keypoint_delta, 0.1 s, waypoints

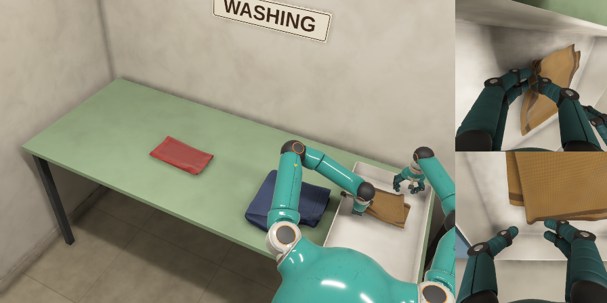R 803 1225 1188, 9 98 19, -92 1 38, 42, tips 0 -30 146, 12 29 146, -12 29 147. L 595 1263 1117, 24 86 45, 39 -51 77, 0, tips 0 8 145, 12 -6 145, -12 -5 147. Base. Camera 1297, 2 66 75, 100 -3 0

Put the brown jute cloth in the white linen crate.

R504533507500503489491502492t500500500i500500500m500500500 L500500500t500484492i500510495m500514493 B500500500
